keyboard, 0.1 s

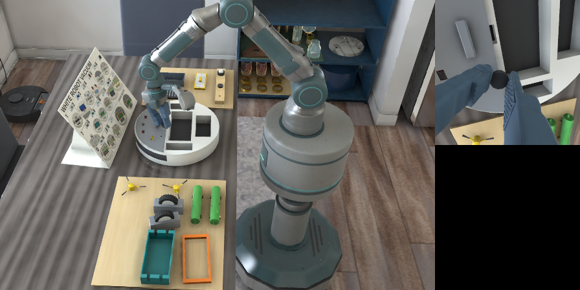R -174 1224 1462, 18 98 -8, 88 -20 -43, 22. Base. Camera 2103, 1 67 74, 100 -2 0

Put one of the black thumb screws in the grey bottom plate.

> a3 f4 s4 q1 x10
